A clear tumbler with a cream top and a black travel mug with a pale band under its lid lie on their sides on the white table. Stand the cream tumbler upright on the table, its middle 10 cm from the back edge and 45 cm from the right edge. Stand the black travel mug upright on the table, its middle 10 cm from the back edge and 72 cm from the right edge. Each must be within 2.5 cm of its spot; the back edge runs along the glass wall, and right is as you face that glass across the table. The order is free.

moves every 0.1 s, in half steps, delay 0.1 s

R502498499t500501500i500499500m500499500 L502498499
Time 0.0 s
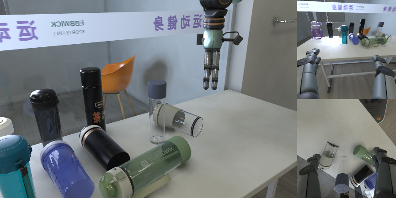C521 R542545423500600500481500402126t500425646i512574647m488574647e613468452 L478568252454517587588504546126t500575645i512426647m488426647e574519208

R493496510504504505500t500505500i500495500m500495500
R477494526509510511500
R461492544516516515500t500504500i500496500m500496500
R449490556517522519500t500504500i500496500m500496500
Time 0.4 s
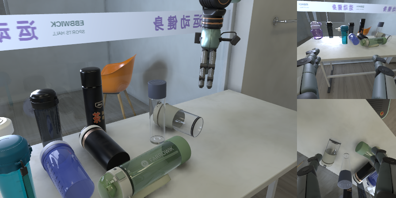C521 R537544429494600506475504403121t500430646i512568647m488568647e614473451 L478568252454517587589504546126t500575645i512426647m488426647e574519208

R446488570515526519500t500500501i500499500m500499500
R449484580511528515500t500508503i500493502m500493502
R452484588504532509500t500502499i500499499m500499499
R459486589496534502500t500508501i500494501m500494501
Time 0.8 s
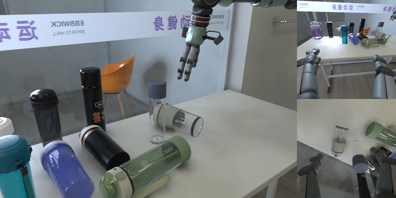C521 R526541445487598515455508411111t500435648i512564648m488564648e612485448 L478568252454517587588504546126t500575645i512426647m488426647e574519208

R471490586489532496500t500517502i500486502m500486502
R481496574483526492500t500501500i500498500m500498500
R490500560482522490500t500494498i500505499m500505499
R494502545484518490500
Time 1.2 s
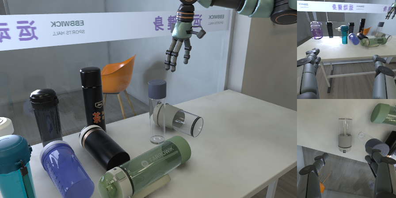C521 R521541461494600506438501421102t500440648i512559648m488559648e602495444 L478568252454517587589504546126t500575645i512426647m488426647e574519208

R499500527490510493500t500493498
Ri500503499m500503499
hold
R504498498
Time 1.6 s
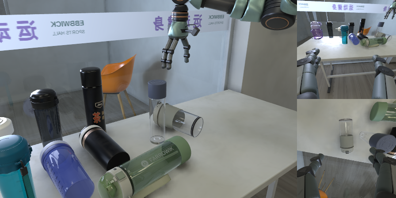C521 R520541464497600502435500424115t500434646i512565647m488565647e598497443 L478568252454517587589504546126t500575645i512426647m488426647e574519208

hold
hold
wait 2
R504496498
hold
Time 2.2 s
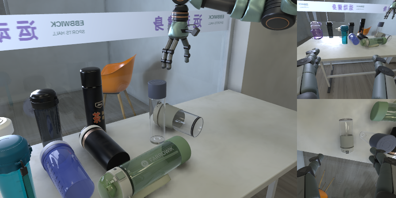C521 R520541464497600502435500424115t500433646i512566647m488566647e598497443 L478568252454517587589504546126t500575645i512426647m488426647e574519208

hold
hold
R502500499 L502500499
R502506499e497510499 L502506499e498508501
R502518499e497522499 L502518499e498520501
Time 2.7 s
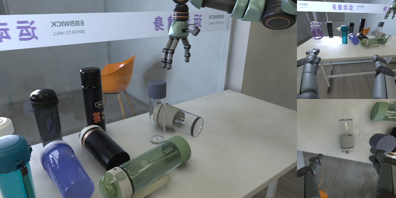C521 R521541464497600502435500424115t500433646i512566647m488566647e598497443 L478568252454517587589504546126t500575645i512426647m488426647e574520208

R502530499e497536499 L502530499e500534500
R502542499e497544499 L502542499e499544503
R502552499e498550496 L502552499e494550507
R502552499e498550496 L502552499e495548509
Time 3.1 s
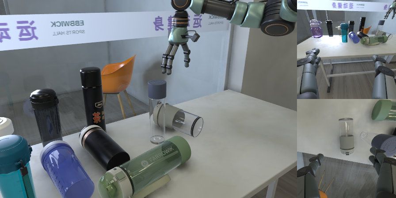C521 R521549464497600502435500424115t500433646i512566647m488566647e598505443 L478576252454517587588504546126t500575645i512426647m488426647e574528208

R502546499e499546498 L500546500e497546503
R502538499e500544500 L500540500e500544500
R504540498e498544501 L502540499e500544500
R504542498e497546499 L504542498e500544500
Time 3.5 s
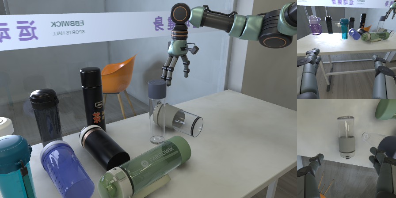C521 R520558464497600502435500424115t500433646i512566647m488566647e598512443 L478585252454517587589504546126t500575645i512426647m488426647e573535209

R502542499e497546499 L502542499e498544501
R502540499e497544499 L502542499e498544501
R502538499e497544499 L502540499e500542500
R502540499e497544499 L502540499e500544500
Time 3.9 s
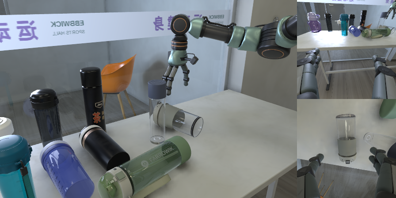C521 R521568464497600502435500424115t500433646i512566647m488566647e598524443 L478595252454517587589504546126t500575645i512426647m488426647e573546209

R502538499e497544499 L502538499e500542500
R502540499e497544499 L502540499e498542501
R502538499e497542499 L502540499e498542501
R502534499e498540501 L502536499e501540497
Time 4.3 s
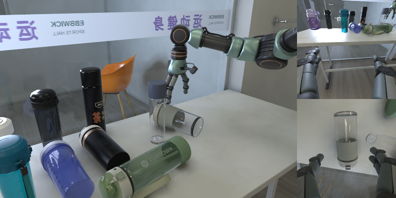C521 R521577464497600502435500424115t500433646i512566647m488566647e598532443 L478604252454517587589504546126t500575645i512426647m488426647e574555209

R502522499e499534503 L500522500e503532492
L502510499e503518492
R504500498 L502500499
hold
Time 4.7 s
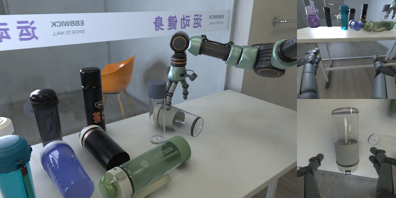C521 R520581464497600502435500424115t500433646i512566647m488566647e598536443 L478608252454517587589504546126t500575645i512426647m488426647e574559207

hold
hold
R499534498500502500500
R499566498 L502500499
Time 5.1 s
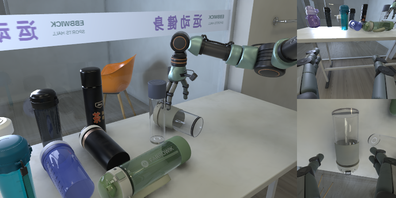C521 R520583464497600502435500424115t500433646i512566647m488566647e598538442 L478608252454517587589504546126t500575645i512426647m488426647e574559208

R499586498
R498586501
R500570500
R502552499
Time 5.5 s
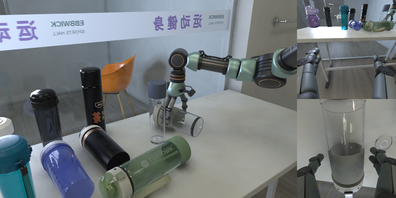C521 R520600464497600502434500425115t500433646i512566647m488566647e596546436 L478608252454517587589504546126t500575645i512426647m488426647e574559208

R502524499
R502508499
hold
hold
hold
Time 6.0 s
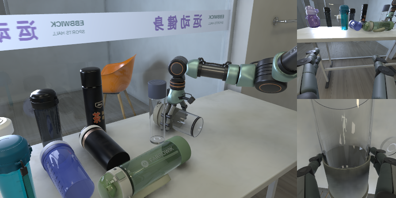C521 R520604464497600502434500425115t500433646i512566647m488566647e596548435 L478608252454517587589504546126t500575645i512426647m488426647e574559208

hold
hold
R500496500
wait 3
Rt500509500i500492500m500492500
Rt500513500i500488500m500488500
Ri500488500m500488500
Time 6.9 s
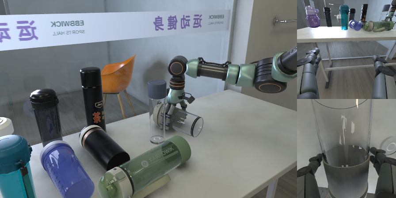C521 R520603464497600502434500425108t500437646i512562647m488562647e596548435 L478608252454517587589504546126t500575645i512426647m488426647e574559208

Rt500507500i500488500m500488500
Rt500504500i500488500m500488500
Rt500504500i500488500m500488500
Rt500505500i500488500m500488500
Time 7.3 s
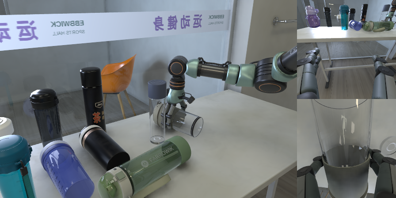C521 R520603464497600502434500425086t500446646i512549647m488549647e596548435 L478608252454517587589504546126t500575645i512426647m488426647e574559208

Rt500508500i500490500m500502500
Rt500503501i500497500m500497500
Rt500516500i500488499m500487499
Rt500527498i500478497m500476497
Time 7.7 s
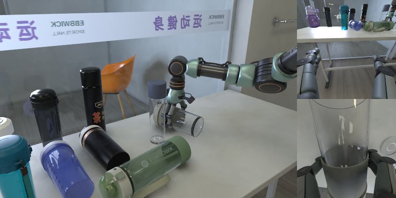C521 R520603464497600502434500425079t500449646i512544647m488545647e596548435 L478608252454517587589504546126t500575645i512426647m488426647e574559208

Rt500531496i500475496m500474496
R503482501501502502500t500532495i500471495m500471495
R502454505503502503500i500471494
R505438511509504505500m500470494
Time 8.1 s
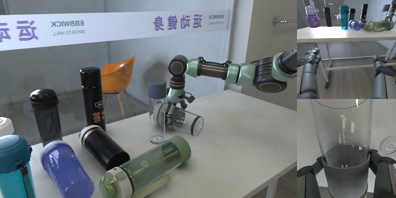C521 R520600465496600503434500425074t500453645i512544647m488545647e597546437 L478608252454517587589504546126t500575645i512426647m488426647e574559208

R506444517515506509500t500529496i500470494
R507466515515504509500
hold
hold
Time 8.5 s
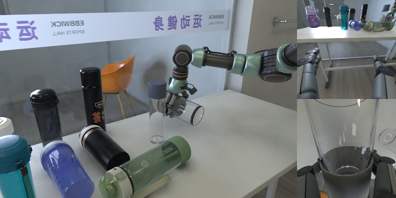C521 R521592468492599512432503427067t500456645i512540646m488541646e602540441 L478608252454517587589504546126t500575645i512426647m488426647e574559208

hold
hold
R501490508509504505500
R500482520518508511500
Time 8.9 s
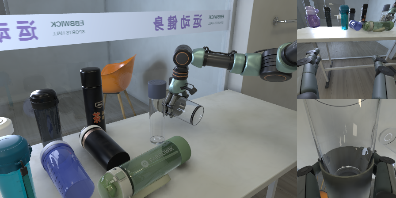C521 R520593468492599512431503427067t500456644i512540646m488541646e602540441 L478608252454517587589504546126t500575645i512426647m488426647e574559208

R501478526525510517500
R501476530528510518500
R501474532530510517500
R502474534531510519500
